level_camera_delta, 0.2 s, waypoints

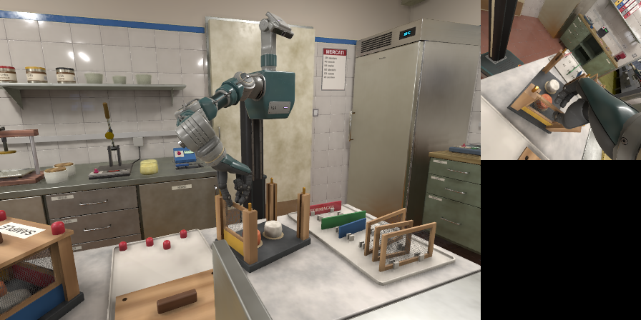R -21 239 650, 6 100 -3, 78 -2 62, 15, tips 15 32 125, 24 62 126, 6 62 125, -9 41 62, -21 39 57. Base. Camera 406, 0 19 98, 100 2 0

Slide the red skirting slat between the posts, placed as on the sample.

R509482508500498500501t501499500i500500500m500500500r500500502l500500501
